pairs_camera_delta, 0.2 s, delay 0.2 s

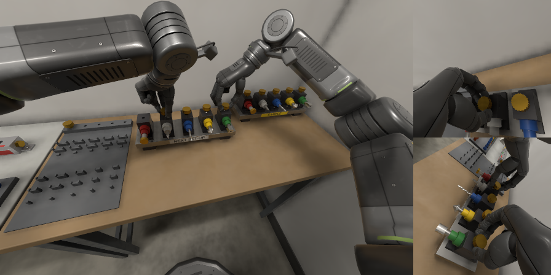R 64 -107 455, -7 69 72, -98 10 -19, 17, tips 15 31 124, 23 63 125, 6 63 124, -10 40 63, -21 39 56. L -125 -81 412, -7 69 72, 64 59 -50, 17, tips 15 -31 124, 23 -64 124, 6 -63 124, -9 -40 64, -21 -39 57. Base. Head -15 31. Camera 360, 7 -69 -72

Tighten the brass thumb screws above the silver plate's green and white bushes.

R: position x=-1 y=+0 z=+0 rotation rx=-2.4 ry=+26.6 rz=+27.3 grip=-15 thumb thumb_x=+2 thumb_y=+15 thumb_z=-4 index index_x=-1 index_y=-7 index_z=-2 middle middle_x=+0 middle_y=-4 middle_z=-1 ring ring_x=+0 ring_y=+0 ring_z=-4 little little_x=+0 little_y=+0 little_z=-3 | L: position x=-1 y=+0 z=+0 rotation rx=-2.8 ry=+26.3 rz=+27.4 grip=-15 thumb thumb_x=+2 thumb_y=-19 thumb_z=-6 index index_x=-1 index_y=+8 index_z=-2 middle middle_x=+0 middle_y=+8 middle_z=-3 ring ring_x=+0 ring_y=+0 ring_z=-4 little little_x=+1 little_y=-1 little_z=-3 | base forward=+0 left=+0 turn_left=+0.0
